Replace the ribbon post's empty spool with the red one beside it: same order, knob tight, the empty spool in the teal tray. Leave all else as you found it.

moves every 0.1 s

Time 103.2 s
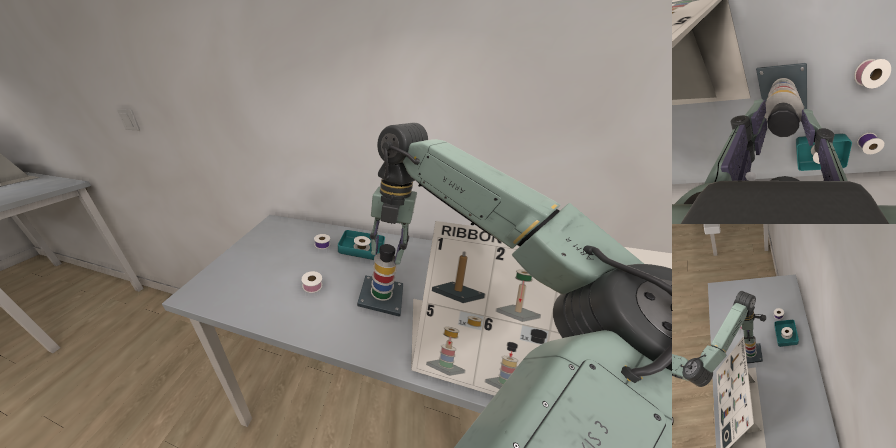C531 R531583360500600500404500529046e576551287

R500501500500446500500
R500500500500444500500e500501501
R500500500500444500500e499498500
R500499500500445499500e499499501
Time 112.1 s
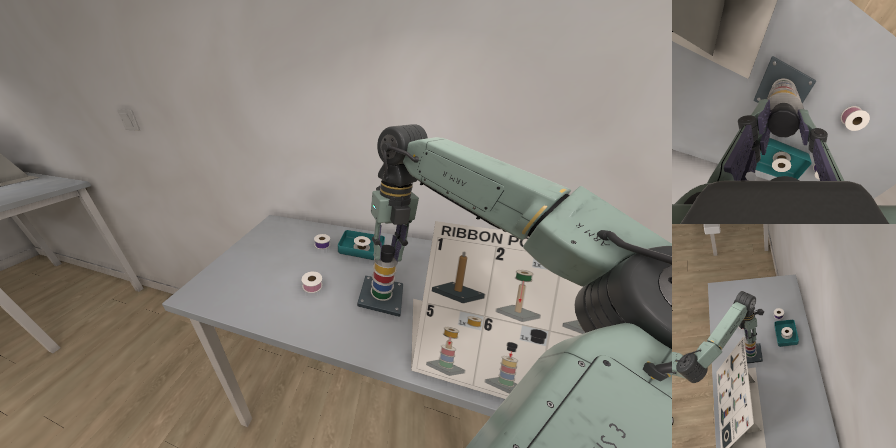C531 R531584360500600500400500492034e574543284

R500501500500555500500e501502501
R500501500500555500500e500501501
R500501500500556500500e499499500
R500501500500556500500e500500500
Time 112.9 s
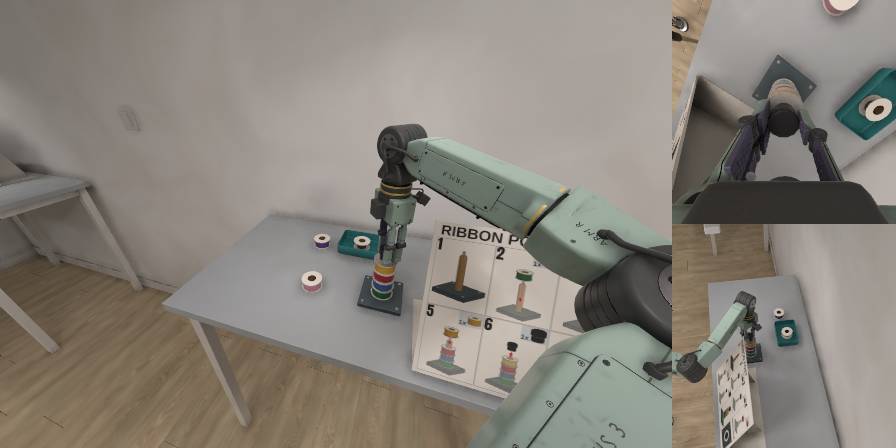C531 R531583360500600500468500595034e574543284

hold
R500500500500494500511
R500500500500486500500
R500500500500470500500
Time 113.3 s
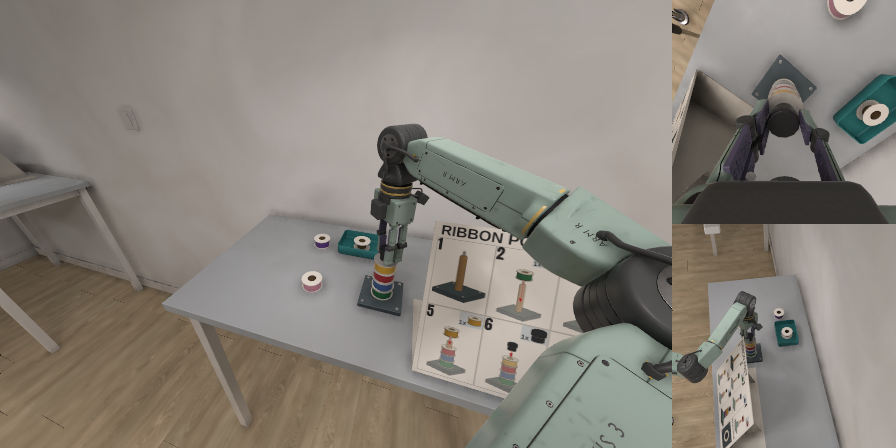C531 R531583360500600500459500591041e574544284

R500500500500454500500
R500500500500446500500
R500500500500445500500
R500500500500445500500
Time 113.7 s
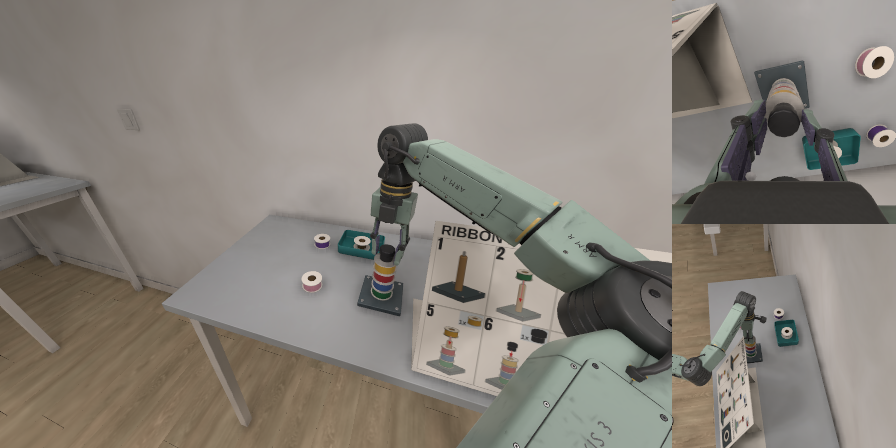C531 R531583360500600500408500539046e576550287

R500500500500446500500e501505503
R500500500500445500500
R500500499500446499500e499498500
R500501500500445500500e499499501
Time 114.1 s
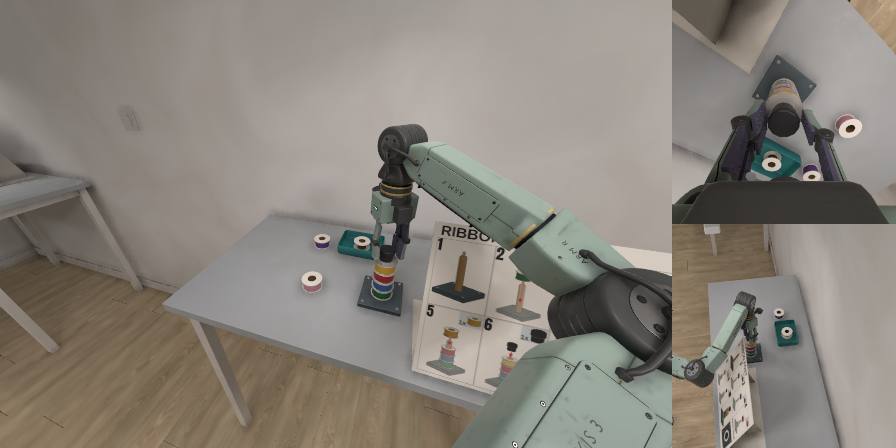C531 R531584360500600500408500460046e576553288

R500499500500445500500e499495498
R500500500500446500500
R500500500500445500500e500499500
R500500500500446500500e500498499
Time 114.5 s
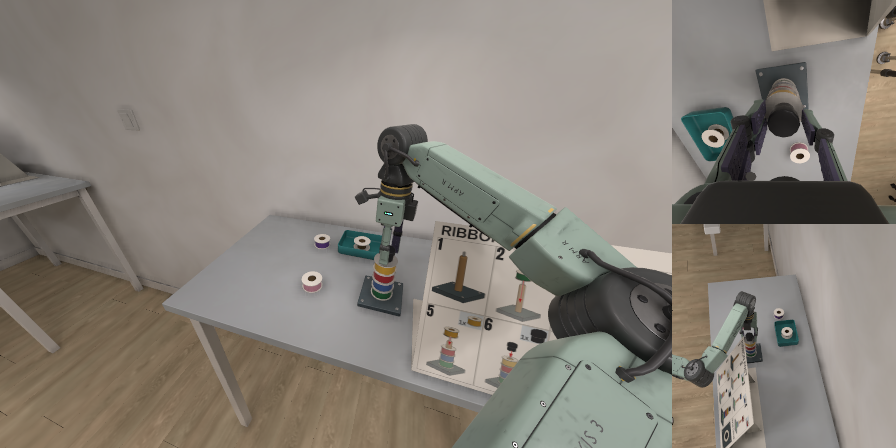C531 R531584360500600500467500406046e576553288

R500499500500445500500e500501500
R500500500500445500500e500500500
R500501500500445500500
R500500500500446500500e500499499
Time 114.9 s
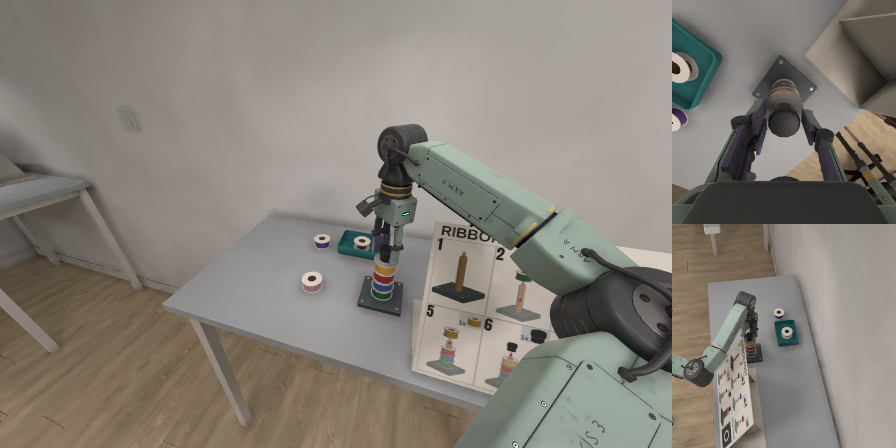C531 R531584360500600500546500411046e577553288

R500500500500445500500e499498500
R500500500500446500500e499495498
R500500500500445500500e500500500
R500500500500446499500
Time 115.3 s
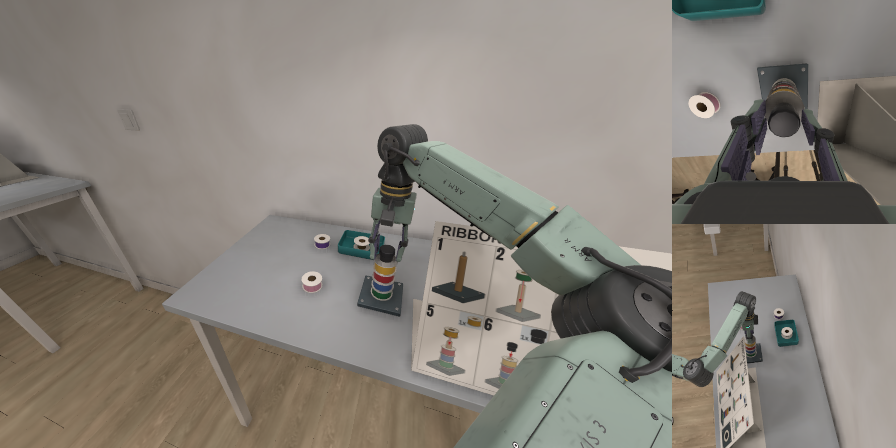C531 R531583360500600500596500473046e576552288

R500500500500449500500e501508504
R500500500500469500500
R501500500500489500500
R500500500500498500500
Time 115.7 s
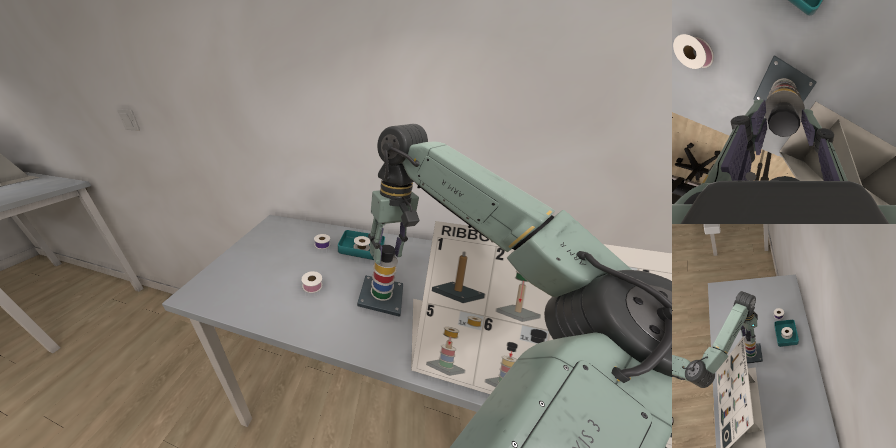C531 R531583360500600500598500522046e577555289

hold
R500500500500501500478
R500500500500506500500
R500500500500514500500
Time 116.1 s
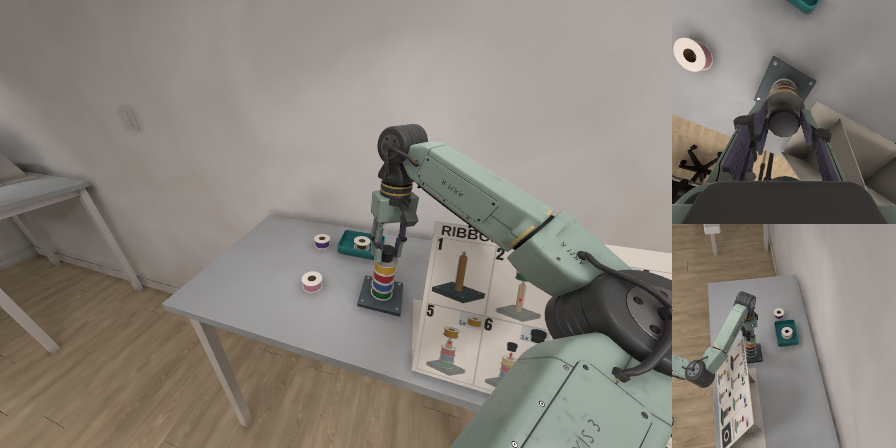C531 R531583360500600500599500516038e577554289

R500500500500530500500e498488494
R500500500500546500500
R500500500500554500500
R500500500500555500500
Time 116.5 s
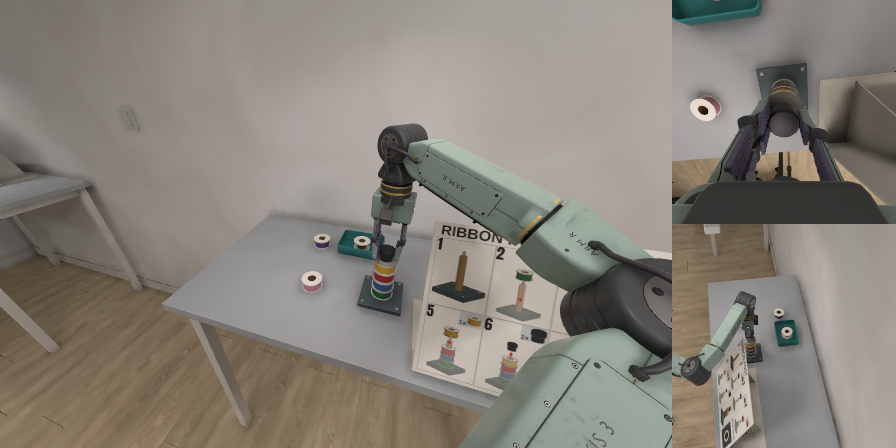C531 R531583360500600500586500450035e576548286

R500501500500556500500
R500501500500554500500e497489495
R500501500500556500500e498494497
R500501500500556500500e501502501
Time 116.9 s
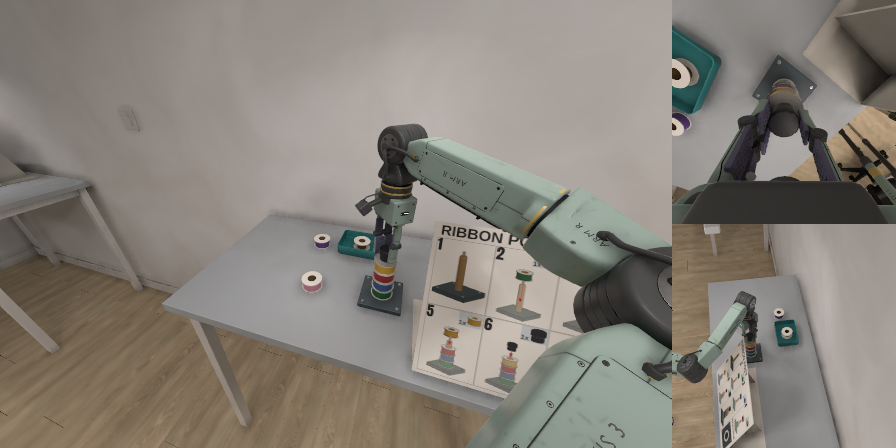C531 R531583360500600500523500403035e574543284

R500501500500555500500
R500501500500555500500e500501501
R500501500500555500500e500501501
R500501500500555500500e501503501
